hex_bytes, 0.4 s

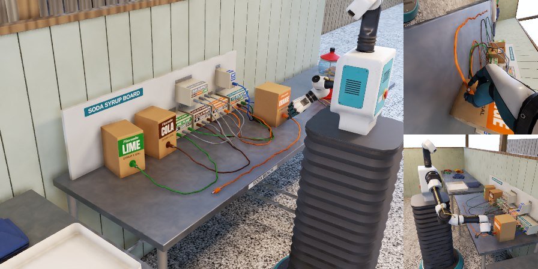R 495 994 2247, -50 77 40, -63 0 -78, 9, tips 15 30 124, 16 64 125, 7 44 68, -10 42 60, -22 41 54. Base. Camera 1053, 0 44 90, 100 -1 0

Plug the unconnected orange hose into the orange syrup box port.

8058037FE800800800E948008008008008008007F47F983780180E82180B7E1831800800800
